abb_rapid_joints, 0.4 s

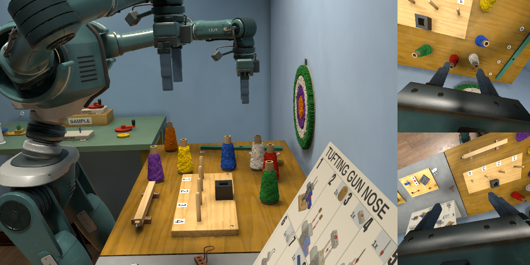R joints 120 58 -94 116 -66 102 -115, 368 -234 375, 0 0 -100, 7 100 0, 110. L joints 98 29 -94 78 -83 91 -132, 542 154 261, 0 0 -100, 1 100 0, 63. Torso joints 429. Base. Camera 469 -1127 494, -6 97 -26, 100 5 -5
T_ROB_R: MoveAbsJ [119.7,57.8,-93.6,116.4,-65.9,101.8,-115.1], vmax, fine, tool0;
T_ROB_R: g_MoveTo 110.0;
T_ROB_L: MoveAbsJ [98.0,29.4,-94.5,77.7,-83.0,91.0,-132.4], vmax, fine, tool0;
T_ROB_L: g_MoveTo 62.8;
Set_torso [428.7];
Set_base [0.0,0.0,0.0];

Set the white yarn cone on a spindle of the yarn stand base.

T_ROB_R: MoveAbsJ [119.8,58.1,-93.5,116.5,-65.9,102.1,-115.1], vmax, fine, tool0;
T_ROB_L: MoveAbsJ [90.7,30.0,-96.5,66.6,-86.8,84.7,-144.5], vmax, fine, tool0;
T_ROB_L: g_MoveTo 62.4;
Set_base [-0.1,0.0,0.0];
